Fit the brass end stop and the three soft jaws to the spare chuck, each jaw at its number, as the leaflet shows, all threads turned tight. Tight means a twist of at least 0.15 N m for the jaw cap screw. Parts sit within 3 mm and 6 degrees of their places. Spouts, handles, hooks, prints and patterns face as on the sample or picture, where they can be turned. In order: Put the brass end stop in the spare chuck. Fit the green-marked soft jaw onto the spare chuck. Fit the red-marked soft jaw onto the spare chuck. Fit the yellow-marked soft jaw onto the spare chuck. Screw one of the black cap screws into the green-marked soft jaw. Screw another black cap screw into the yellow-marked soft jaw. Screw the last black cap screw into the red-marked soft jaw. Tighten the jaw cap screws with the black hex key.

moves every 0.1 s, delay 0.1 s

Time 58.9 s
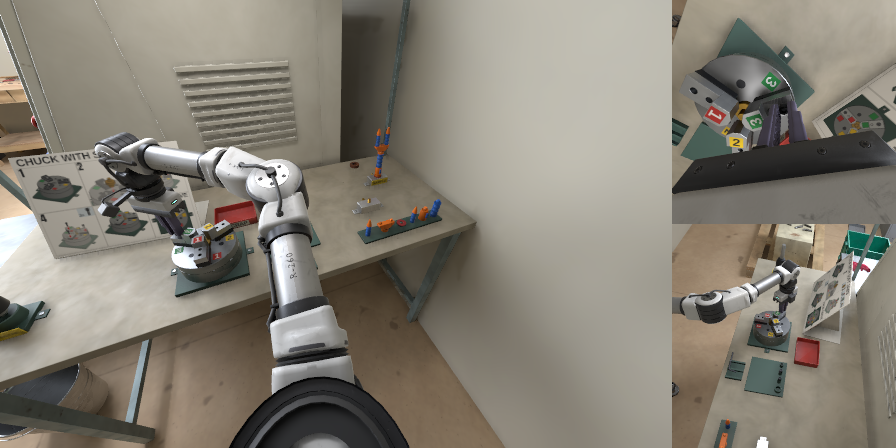C542 R391610360500600500405500533012e476555331

R500500499499557500510
R500500500500547500508
R500500500500534500500
R500500500500518500500
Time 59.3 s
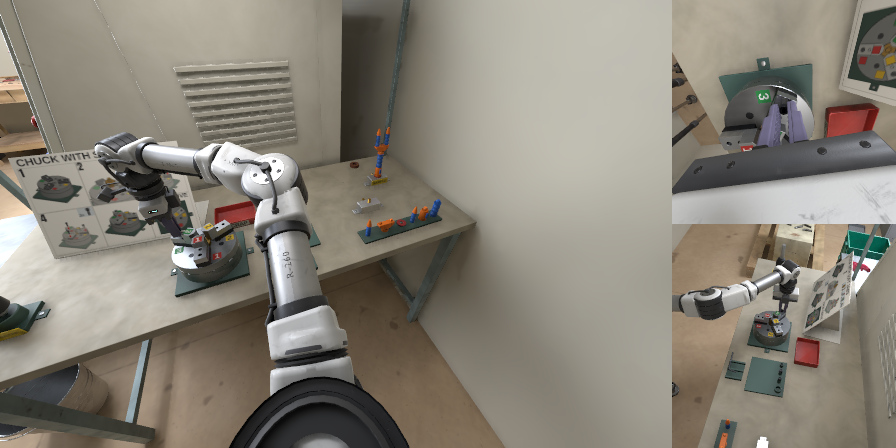C542 R391610360500600500459500591012e476552330

R500500500500506500500
hold
hold
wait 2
R500500500500488500500
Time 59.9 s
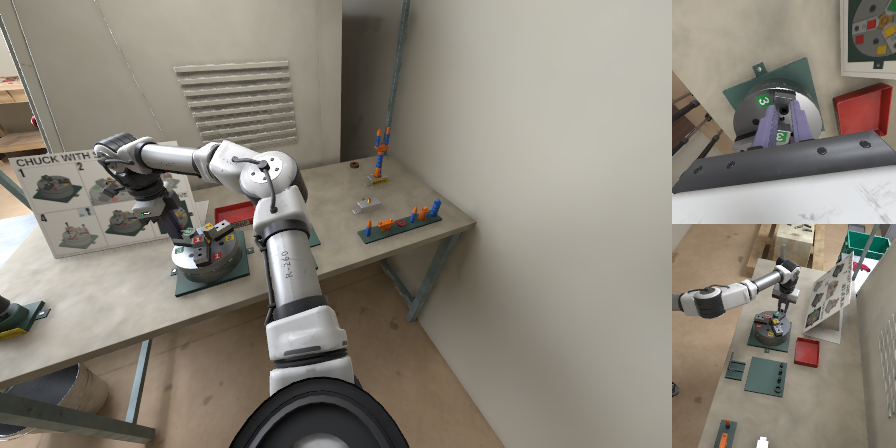C542 R391610360500600500474500597020e476552329

R500500500500473500500
R500500500500458500500
R500500500500447500500
R500500500500442500500
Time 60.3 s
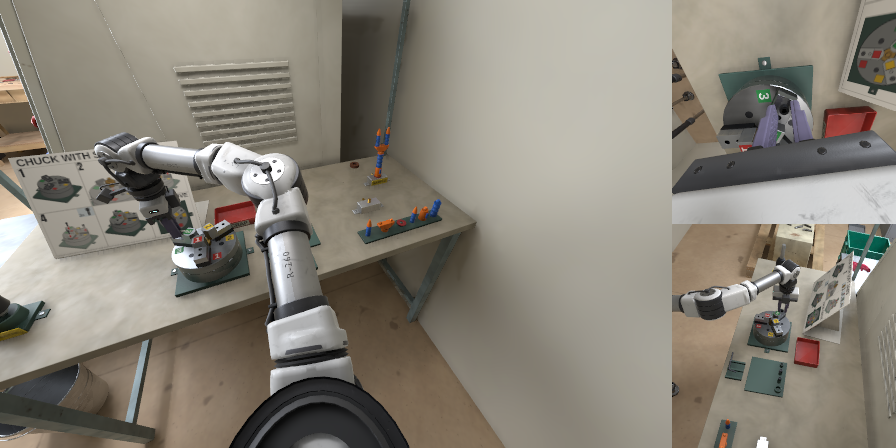C542 R391610360500600500441500581020e476553330

R500500500501441500500
R500500500501441500500
R500500500501441499500
R500500500500441499500
